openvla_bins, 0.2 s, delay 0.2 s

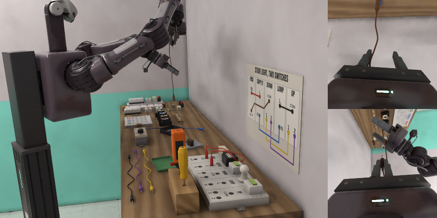R 45 -346 1691, -7 48 87, -99 9 -12, 10. L 68 -198 1775, 82 57 10, 4 -23 97, 62. Base. Camera 546, -5 -97 -23

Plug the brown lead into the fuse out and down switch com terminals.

128 128 128 128 128 128 0 119 145 133 116 127 144 55 128 128 128
